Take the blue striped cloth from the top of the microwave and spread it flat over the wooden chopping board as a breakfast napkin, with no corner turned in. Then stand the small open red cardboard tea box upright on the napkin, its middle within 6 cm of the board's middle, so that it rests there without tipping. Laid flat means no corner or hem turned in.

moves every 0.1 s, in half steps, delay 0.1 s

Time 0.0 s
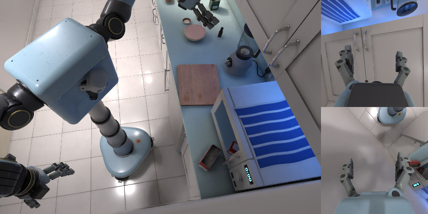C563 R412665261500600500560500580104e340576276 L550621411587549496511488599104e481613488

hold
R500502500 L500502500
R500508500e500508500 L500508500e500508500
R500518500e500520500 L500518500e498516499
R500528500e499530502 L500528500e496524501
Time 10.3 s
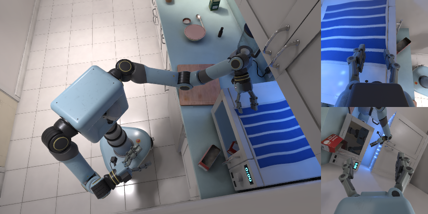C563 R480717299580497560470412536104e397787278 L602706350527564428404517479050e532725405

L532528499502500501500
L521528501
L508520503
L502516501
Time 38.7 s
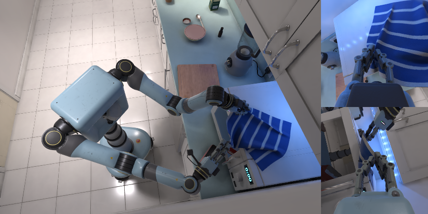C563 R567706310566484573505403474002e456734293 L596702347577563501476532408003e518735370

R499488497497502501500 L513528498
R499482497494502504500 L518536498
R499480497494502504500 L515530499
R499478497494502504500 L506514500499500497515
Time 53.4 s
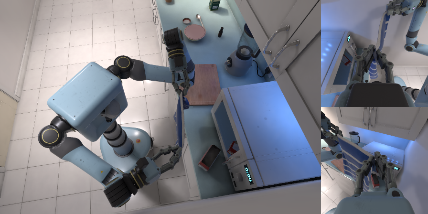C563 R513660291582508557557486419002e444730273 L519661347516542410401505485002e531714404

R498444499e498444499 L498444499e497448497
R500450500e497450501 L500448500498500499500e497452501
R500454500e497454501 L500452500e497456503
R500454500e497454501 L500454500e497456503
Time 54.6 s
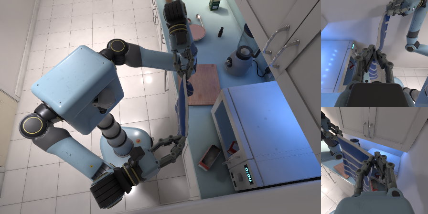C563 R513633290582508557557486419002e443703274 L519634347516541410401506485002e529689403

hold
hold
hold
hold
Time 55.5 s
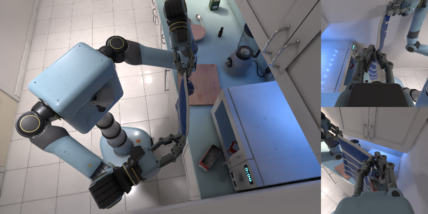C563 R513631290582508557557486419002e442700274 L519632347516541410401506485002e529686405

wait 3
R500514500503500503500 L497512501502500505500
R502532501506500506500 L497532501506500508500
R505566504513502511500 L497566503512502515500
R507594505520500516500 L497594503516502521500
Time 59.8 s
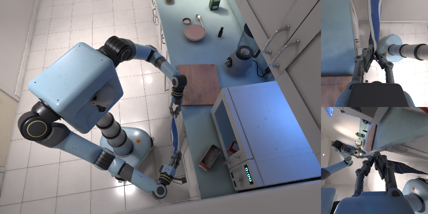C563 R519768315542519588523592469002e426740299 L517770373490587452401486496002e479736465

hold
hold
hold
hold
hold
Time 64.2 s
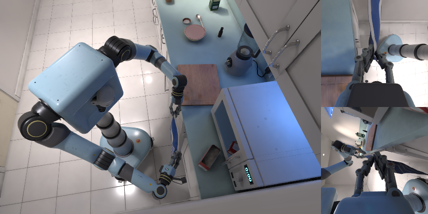C563 R519768315543519588521593470002e426740299 L518770373491587452401488496002e479736465

R516496497512510526500 L526500499511494474500
R522494497516512533500 L539502499516492467500
R527492497519514535500 L545502499518490468500
R527494495519514535500 L547502498516488472500
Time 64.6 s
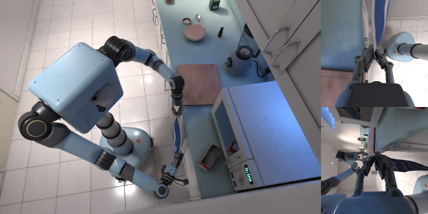C563 R523767315545519587499598479002e428737299 L525770373511591460401508490002e475743458

R525496494516514531500 L547502498515488482500
R525492494516514527500 L548502496514486490500
R525494494515514524500 L548502496515484495500
R526494492513514522500 L549500494514484497500
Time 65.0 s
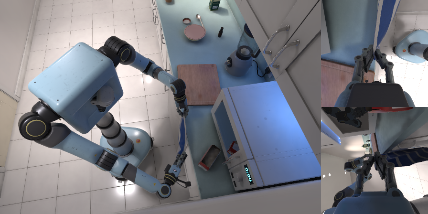C563 R528766314549519585480597490002e430735298 L533771372521593469403517484002e474748449

R527494490510514519500 L548500492513484498500
R526496492509514516500 L550502490513484498500
R526494492509512512500 L550502490511482498500
R527494490507512509500 L551500488511480500500
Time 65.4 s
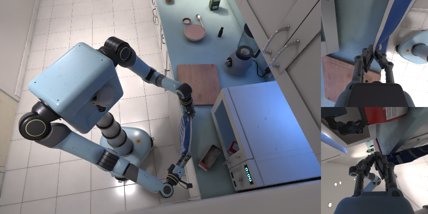C563 R534765312554519582467595499002e432733297 L543771371525595480405519474002e478751435

R527494489506512508500 L552500487510480501500
R525494490504512506500 L550500486510482501500
R520494492503508503500 L538500488508486501500
R512496496502506501500 L524500494504490499500
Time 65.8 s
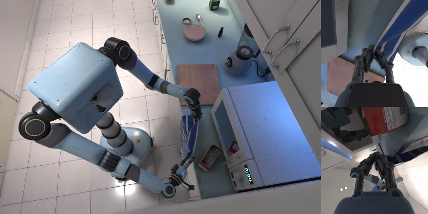C563 R539765310560519578463593505002e435730296 L554771368525596490409520464002e483751421

L510500497
hold
L500498500
hold
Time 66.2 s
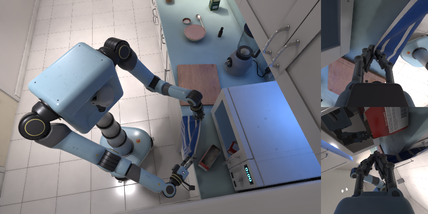C563 R540764310561519577463593506002e435729296 L556771367526596492410521461002e484751417

hold
hold
hold
hold
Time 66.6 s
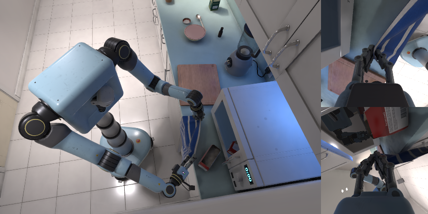C563 R540764310561519577463593506002e435729296 L556771367526596492410521461002e484750417

hold
hold
hold
hold
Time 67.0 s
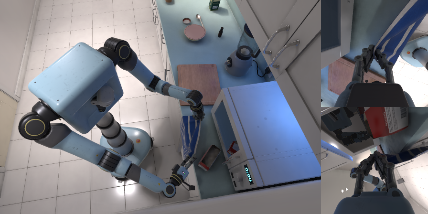C563 R540764310561519577463593506002e435729296 L556771367526596492410521461002e484750417

hold
hold
hold
hold
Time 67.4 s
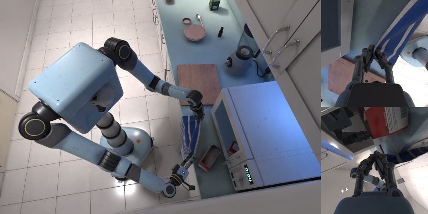C563 R540764310561519577463593506002e435729296 L556771367526596492410521461002e484750418

hold
hold
hold
hold
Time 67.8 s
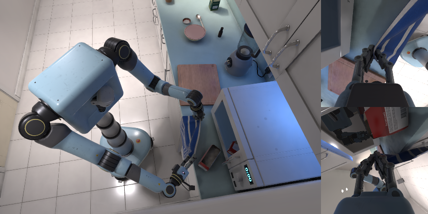C563 R540764310561519577463593506002e435729296 L556771367526596492410521461002e484750418

R503498499495500496500 L504506499504502506500
R505496498491500490500 L510514497507506511500
R508492496486500485500 L515520495509508516500
R510492497487498483500 L517524495510510519500
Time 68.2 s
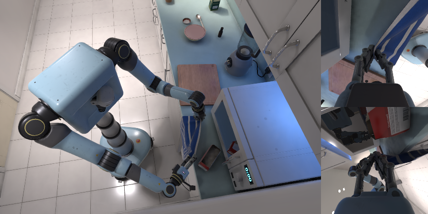C563 R541764310562519576467594502002e436729296 L557773367521598494408517464002e486750416

R508492496486498485500 L514522497511508517500
R506494496490500488500 L510516497509508512500
L504508499506504506500
R500498500499500497528
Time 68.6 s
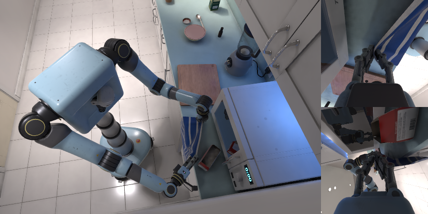C563 R542763309563519575477597494002e436729296 L560777366509600500405509471002e492746409

hold
hold
hold
hold
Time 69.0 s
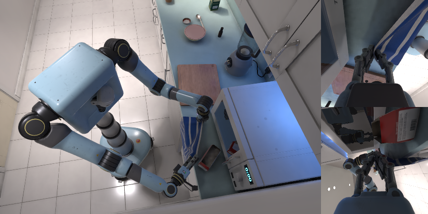C563 R543763309563519575477597494002e436728295 L560777366509600501405509471002e492746408

hold
hold
hold
hold
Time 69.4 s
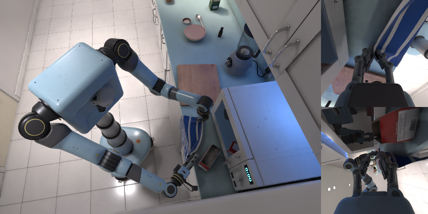C563 R543763309563519575477597494030e436728295 L560778366509600501405509471002e492746409

hold
R496498499
R492496493
R483492483498500499500
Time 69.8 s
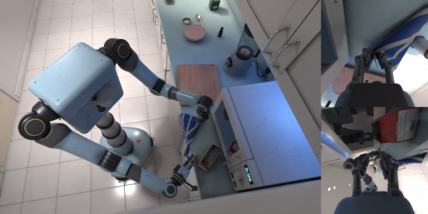C563 R542762309563519575477597494030e436728295 L560778366509600501405509471002e492746409

R466484464491504495500
R445478451484508490500
R424474445481510487500 L498498499
R408468450478512486500
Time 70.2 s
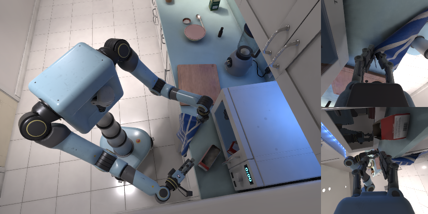C563 R532759299568523570482597486030e425740298 L560778366509600501405509471002e492746408

R397468461476512485500
R391468472475510487500
R390468480477510487500
R390468482476510489500
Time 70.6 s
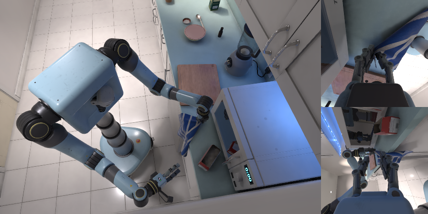C563 R511752291576528558488595470030e404753302 L560777366509600501405509471002e492746408

R390470482476510489500
R392470482474508491500
R405474485475508493500
R426478488475508493500
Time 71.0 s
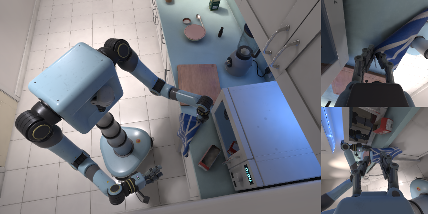C563 R492747287581533548490589456030e387758302 L560777366509600501405509471002e492746408

R451486493475508493500
R470490496476508496500
R485494499484504496500
hold
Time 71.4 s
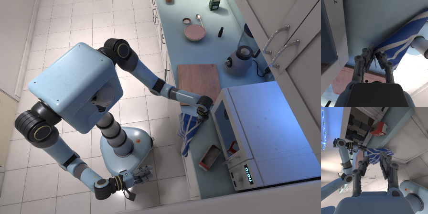C563 R482744286585537536490580441030e373759301 L560777366509600501405509471002e492746408

hold
hold
R500500500
hold
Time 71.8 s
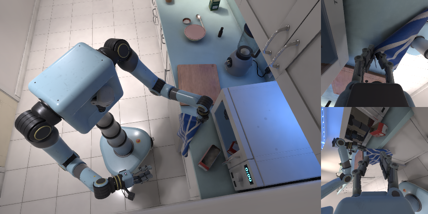C563 R482744286585537536490580441030e373759302 L560777366509600501405509471002e492746408

R500502500
hold
hold
hold
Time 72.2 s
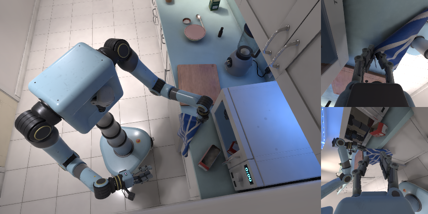C563 R483745286585537536490580441030e373759302 L560777366509600501405509471002e492746408

hold
hold
hold
hold
L497498501
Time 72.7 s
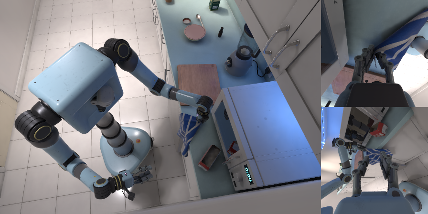C563 R483745286585537536490580441030e373759302 L560777366509600501405509471002e492746408

L488498509500502500500
L475498521498504499500
L462496540498508499500
L455492554498510499500
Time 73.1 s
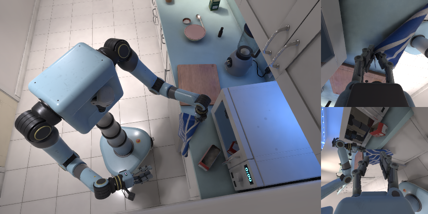C563 R483745286585537536490580441030e373759302 L556777370510599500404510473002e489748414

L463488563498510499500
L476482568497510501500
L498466570499510504500
L519450571499508504500
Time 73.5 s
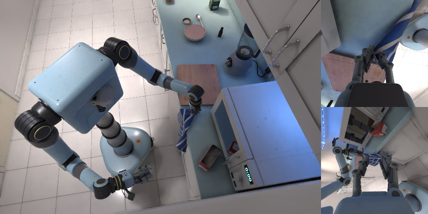C563 R482745286585537536490580441030e373759301 L550773383511599498402510480002e488746433

L538434573499508504500
L546428574497508503500
L552428574497508503500
L552436574
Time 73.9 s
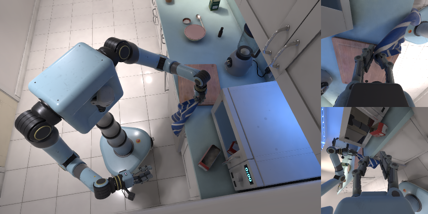C563 R483745286585537536490580441030e373759302 L557762396508600496401508485002e496736446

L546458572500504500500
R500500500 L536478566500502500500
L521492543
hold
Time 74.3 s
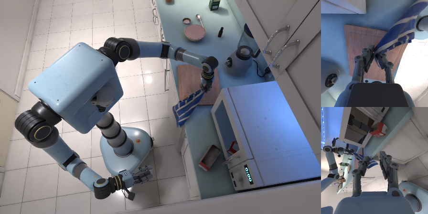C563 R483745286585537536490580441030e373759302 L566754410507600495401506487002e502720461

L499500502501500498500
L499500497
hold
hold
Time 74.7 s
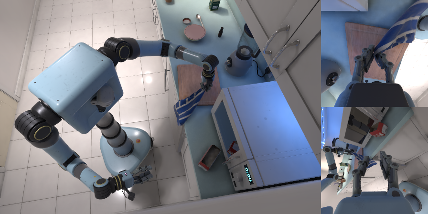C563 R483745286585537536490580441030e373759302 L566754410508600495401507487002e502720461

hold
hold
hold
hold
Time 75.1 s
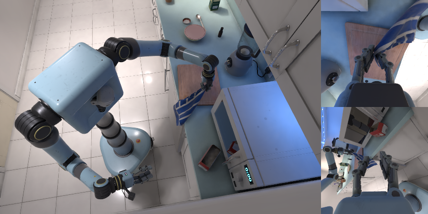C563 R483745286585537536490580441030e373759302 L566754410508600495401507487002e502720461

hold
hold
hold
L506506506
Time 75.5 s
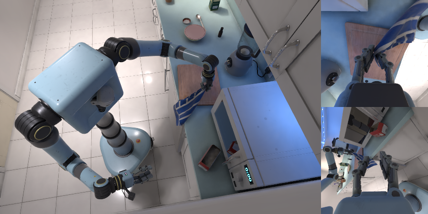C563 R483745286585537536490580441030e373759302 L566754410508600495401507487002e502720461

L515514516
L530526530501498496500
L539536544502498494500
L542540553503496492500
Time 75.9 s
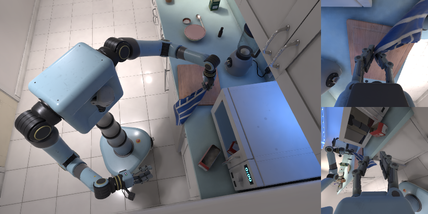C563 R483745286585537536490580441030e373759302 L571758414509600496401508487002e502720461

L542538560503496491500
L538536567504494489500
L534534572505492487500
L532532577505492487500
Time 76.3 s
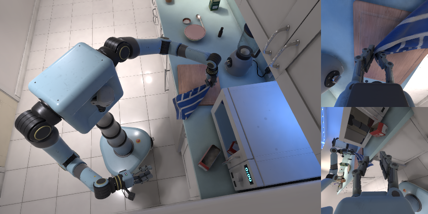C563 R483745286585537536490580441030e373759302 L579766426514599498402514483002e501718464

L529528578505492487500
L526524582505490487500
L525518583505490487500
L523514583505490487500
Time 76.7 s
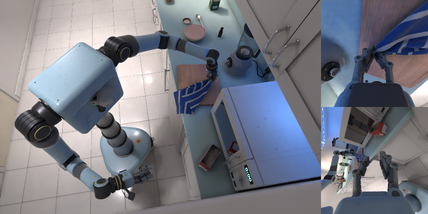C563 R483745286585537536490580441030e373759302 L585772444523597502405523477002e498711472

L521510584506490489500
L516508585506488489500
L516508585506488489500
L514506579507488492500
